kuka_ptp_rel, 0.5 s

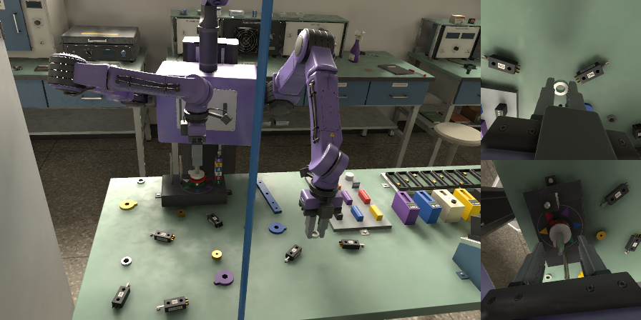R joints 119 27 85 126 86 98 -30, 301 -16 141, 0 1 -100, 99 12 0, 52. L joints 144 10 -2 95 6 -56 22, 532 311 63, 1 0 -100, 15 -99 0, 22. Torso joints 621. Base. Camera 1261 72 698, -86 4 -51, 1 100 5

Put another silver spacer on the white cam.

R: PTP_REL {A1 -0.52, A2 2.62, A3 -6.52, A4 -9.80, A5 -3.02, A6 1.05, A7 -14.04}
L: PTP_REL {A1 16.66, A2 -8.63, A3 9.99, A4 14.63, A5 7.04, A6 -2.67, A7 10.49}
L: GRIP(0.0)
